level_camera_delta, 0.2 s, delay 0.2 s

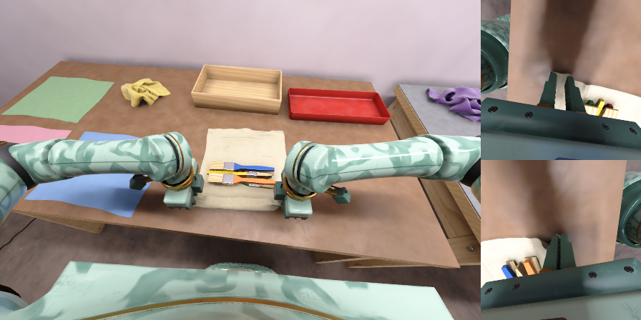R 123 460 149, 0 100 0, -6 0 -100, 2. L -133 461 171, -1 100 0, 5 0 100, 15. Base. Camera 482, 0 84 54, 100 0 0

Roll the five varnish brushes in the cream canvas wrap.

R500500500500500500501 L500508500500500500500 B500500500
